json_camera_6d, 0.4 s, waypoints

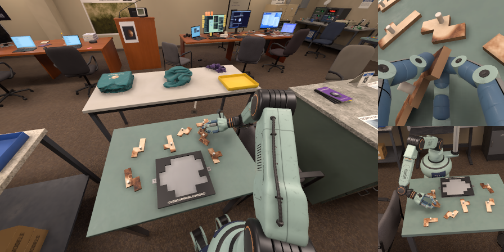R 102 13 828, -91 18 36, 39 15 91, 4, tips 0 -16 146, 5 4 146, -5 4 146. Base. Camera 663, 0 -70 -71
{"arm": {"position": [0.102, 0.013, 0.828], "rotation": [-0.111, -0.971, 0.210, 0.393, 0.151, 0.907], "gripper": 0.004, "thumb": [0.000, -0.016, 0.146], "index": [0.005, 0.004, 0.146], "middle": [-0.005, 0.004, 0.146]}, "base": [0.000, 0.000, 0.000]}

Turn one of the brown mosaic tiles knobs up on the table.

{"arm": {"position": [0.102, 0.014, 0.830], "rotation": [-0.111, -0.972, 0.209, 0.393, 0.151, 0.907], "gripper": 0.009, "thumb": [0.000, -0.020, 0.146], "index": [0.008, 0.006, 0.147], "middle": [-0.009, 0.006, 0.146]}, "base": [0.000, 0.000, 0.000]}
